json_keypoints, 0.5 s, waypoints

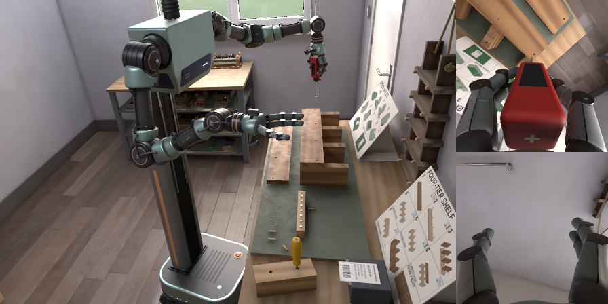R 589 -265 1311, 100 3 1, -2 99 -11, 126, tips 0 -73 145, 12 71 147, -12 71 147. L 430 664 1158, 1 0 -100, -83 56 -1, 35, tips 0 26 145, 12 -26 146, -12 -26 146. Base. Camera 863 -1140 1784, -42 75 -51, 89 44 -10
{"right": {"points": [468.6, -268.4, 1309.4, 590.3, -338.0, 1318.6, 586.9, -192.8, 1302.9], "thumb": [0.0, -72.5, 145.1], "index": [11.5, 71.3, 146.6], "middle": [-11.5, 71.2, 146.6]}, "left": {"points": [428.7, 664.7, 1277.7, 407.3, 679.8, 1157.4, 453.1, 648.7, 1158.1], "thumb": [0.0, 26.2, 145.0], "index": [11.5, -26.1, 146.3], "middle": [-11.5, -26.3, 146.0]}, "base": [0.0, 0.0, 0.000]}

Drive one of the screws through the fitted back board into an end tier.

{"right": {"points": [469.1, -269.7, 1308.9, 590.8, -339.4, 1318.0, 587.4, -194.1, 1302.4], "middle": [-11.5, 71.4, 146.5]}, "left": {"points": [427.8, 674.6, 1254.1, 412.2, 686.4, 1133.9, 445.9, 663.4, 1134.2], "thumb": [0.0, -7.3, 130.6], "index": [11.5, 3.4, 134.3], "middle": [-11.5, 2.2, 135.1]}, "base": [0.0, -0.1, 0.000]}
